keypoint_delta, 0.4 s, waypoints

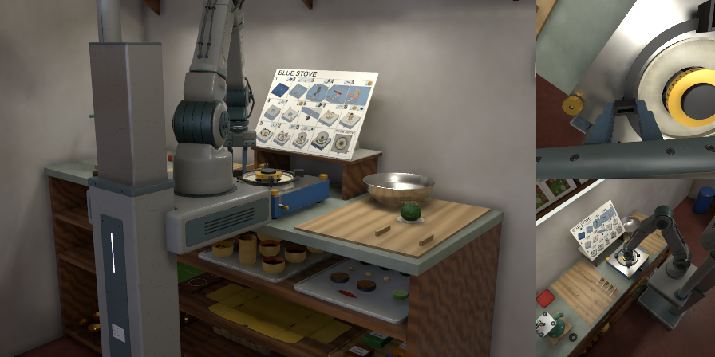R -95 394 1777, -1 100 0, 100 1 8, 28. Base. Camera 508, 0 23 97, 100 0 0

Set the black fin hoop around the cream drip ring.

R500508500528500502473499498 B500500500
